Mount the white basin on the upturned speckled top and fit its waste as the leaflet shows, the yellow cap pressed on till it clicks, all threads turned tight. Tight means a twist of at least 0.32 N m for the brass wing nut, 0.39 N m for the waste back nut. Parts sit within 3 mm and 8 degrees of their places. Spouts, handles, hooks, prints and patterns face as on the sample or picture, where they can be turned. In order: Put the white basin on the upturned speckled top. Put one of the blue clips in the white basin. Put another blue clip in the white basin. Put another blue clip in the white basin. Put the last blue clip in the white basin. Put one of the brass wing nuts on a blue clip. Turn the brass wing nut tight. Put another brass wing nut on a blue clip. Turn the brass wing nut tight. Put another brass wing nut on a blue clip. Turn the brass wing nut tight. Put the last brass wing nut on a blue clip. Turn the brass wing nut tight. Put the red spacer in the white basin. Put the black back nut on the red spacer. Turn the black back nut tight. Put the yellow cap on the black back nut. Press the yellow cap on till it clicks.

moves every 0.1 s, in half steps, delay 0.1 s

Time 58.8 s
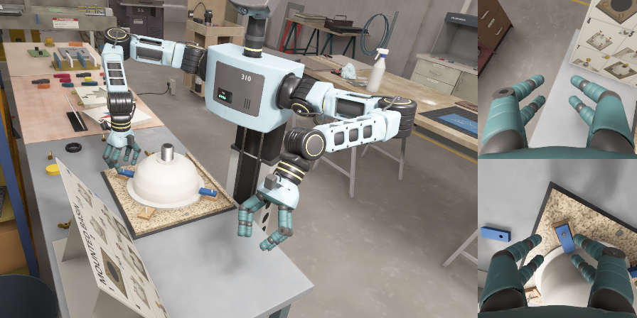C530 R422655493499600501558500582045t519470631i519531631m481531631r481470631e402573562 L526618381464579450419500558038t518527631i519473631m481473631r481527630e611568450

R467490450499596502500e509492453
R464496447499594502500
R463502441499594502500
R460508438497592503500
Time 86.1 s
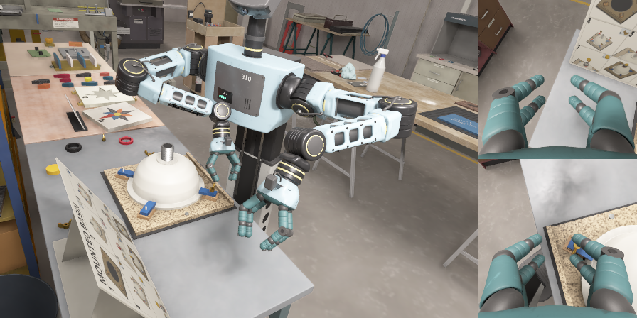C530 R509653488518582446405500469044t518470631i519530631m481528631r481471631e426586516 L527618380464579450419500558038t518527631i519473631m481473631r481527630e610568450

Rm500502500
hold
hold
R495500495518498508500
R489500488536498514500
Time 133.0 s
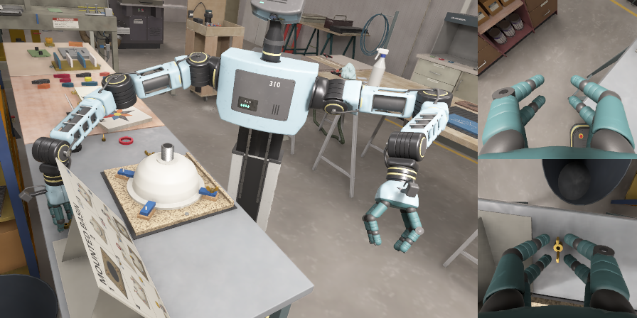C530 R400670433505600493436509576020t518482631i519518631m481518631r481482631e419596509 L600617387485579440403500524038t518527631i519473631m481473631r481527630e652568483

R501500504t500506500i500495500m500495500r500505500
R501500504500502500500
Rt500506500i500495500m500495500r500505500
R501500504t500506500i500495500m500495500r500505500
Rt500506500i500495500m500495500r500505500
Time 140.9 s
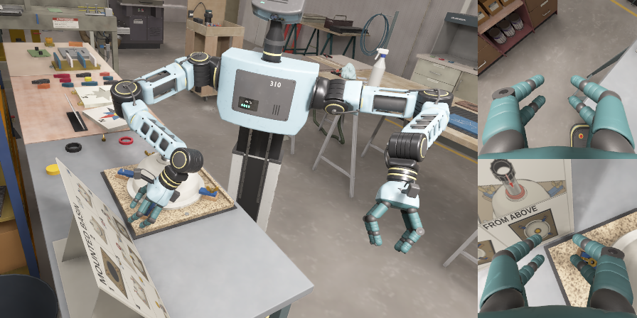C530 R449658436444582490482500598044t518470631i519530631m481528631r481471631e428596496 L600618387485579440403500524038t518527631i519473631m481473631r481527630e652568483

R482498560m500502500
R507500562m500504501e481494523
R535500551
R556500534m500505501
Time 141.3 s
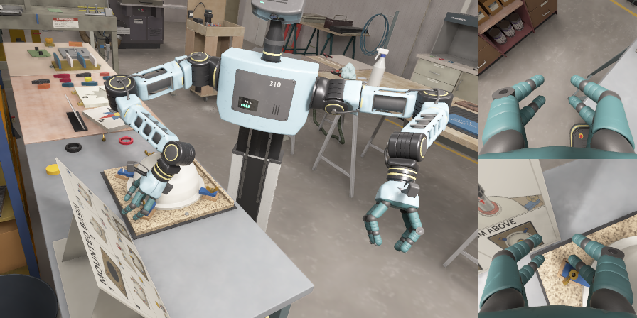C530 R445658444444582489482500598044t518470631i519530631m481526630r481471631e423595502 L600618387485579440403500524038t518527631i519473631m481473631r481527630e652568483

R566500509m500505501
R564502482
R546502460
R524502445m500499500
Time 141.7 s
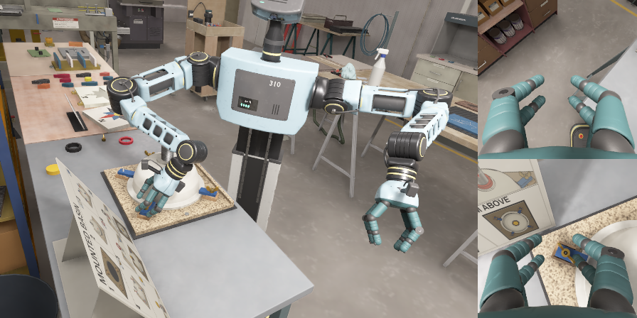C530 R454658447444582489481500598044t518470631i519530631m481532632r481471631e426597498 L600617387485579440403500524038t518527631i519473631m481473631r481527630e652568483

R492500442m500497500
R465500451m500495499
R443500471m500494499
R433500494m500494499
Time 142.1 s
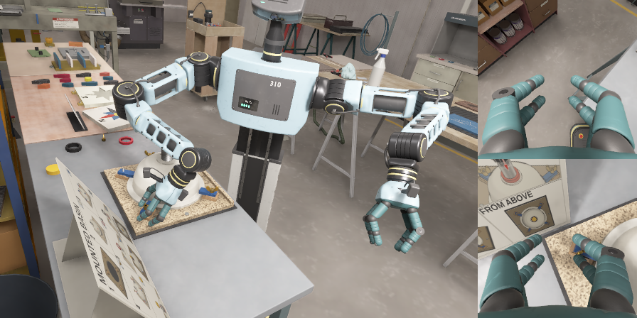C530 R455658438444582490482499598044t518470631i519530631m481534632r481471631e431597493 L600618387485579440403500524038t518527631i519473631m481473631r481527630e652568483

R435498520
R449498543
R473496558
R499498564m500503501
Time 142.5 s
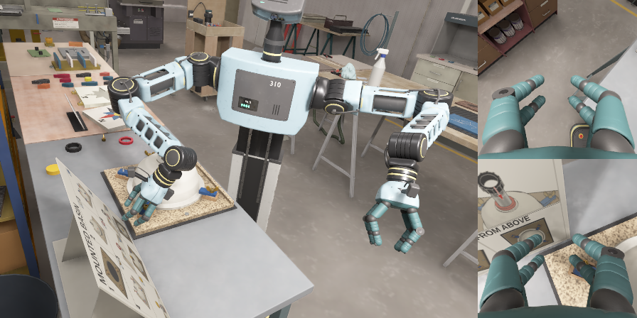C530 R446658438444582490482500598044t518470631i519530631m481526630r481471631e425595499 L600618387485579440403500524038t518527631i519473631m481473631r481527630e652568483

R530500554
R551500539m500505501
R565500513m500505501
R565500488m500504500
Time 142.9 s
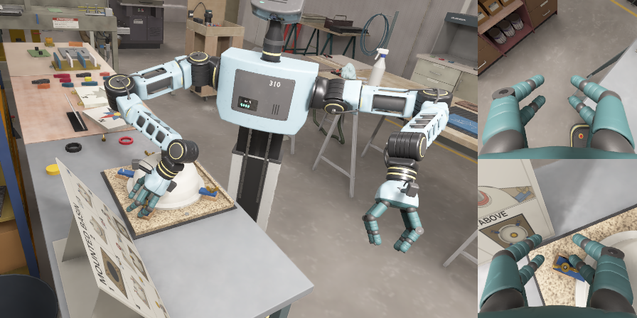C530 R448658447444582489481500598044t518470631i519530631m481528631r481471631e423596502 L600617387485579440403500524038t518527631i519473631m481473631r481527630e652568483

R553500462m500502500
R530502447
R498502443
R473502449m500496499
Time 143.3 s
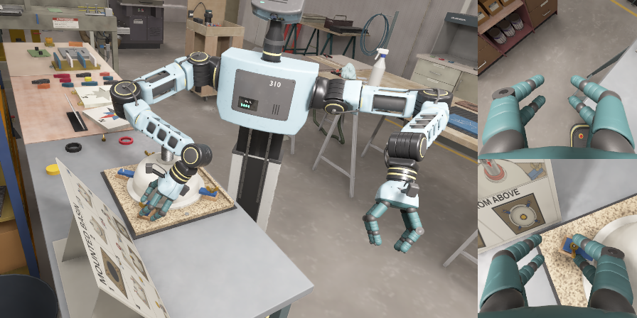C530 R457658443444582490482500598044t518470631i519530631m481534632r481471631e429598495 L600618387485579440403500524038t518527631i519473631m481473631r481527630e652568483

R448500465m500495499
R433500488m500494499
R432498515
R444498539
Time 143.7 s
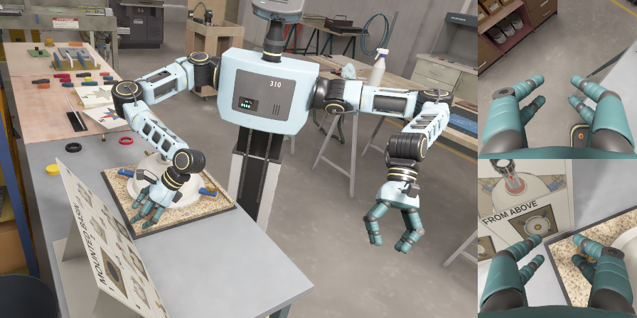C530 R451659436444582490482500598044t518470631i519530631m481530631r481471631e429597495 L600618387485579440403500524038t518527631i519473631m481473631r481527630e652568483

R470498555
R496498559m500502501
R507500544m500504501
Rm500505501
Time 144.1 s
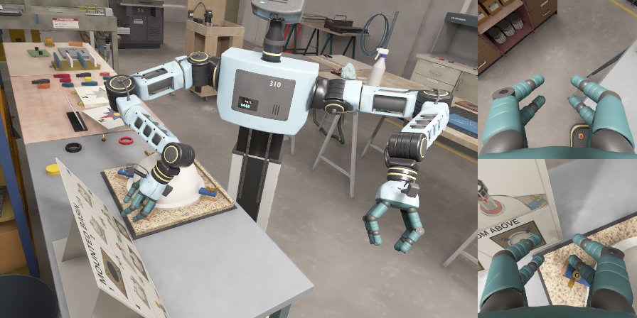C530 R445658442444582489482500598044t518470631i519530631m481525630r481471631e423595501 L600618387485579440403500524038t518527631i519473631m481473631r481527630e652568483

R503500512m500505501
Rm500505501
hold
hold
